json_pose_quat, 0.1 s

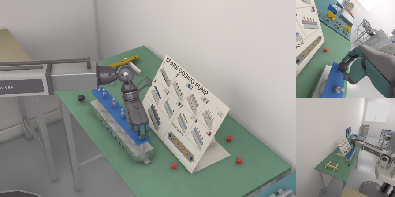R 615 -373 139, 1 -1 -100, -15 -99 0, 26, tips 4 27 120, 25 69 123, 5 67 122, -8 28 66, -17 31 57. Base. Camera 86 -1389 1220, 38 68 -63, 87 -49 -1
{"arm": {"position": [0.615, -0.373, 0.139], "rotation": [0.003, 0.997, -0.075, 0.005], "gripper": 0.026, "thumb": [0.004, 0.027, 0.120], "index": [0.025, 0.069, 0.123], "middle": [0.005, 0.067, 0.122], "ring": [-0.008, 0.028, 0.066], "little": [-0.017, 0.031, 0.057]}, "base": [0.000, 0.000, 0.000]}

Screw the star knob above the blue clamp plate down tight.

{"arm": {"position": [0.617, -0.373, 0.138], "rotation": [0.001, 0.997, -0.072, 0.006], "gripper": 0.029, "thumb": [0.005, 0.024, 0.120], "index": [0.024, 0.071, 0.122], "middle": [0.005, 0.069, 0.121], "little": [-0.016, 0.031, 0.057]}}
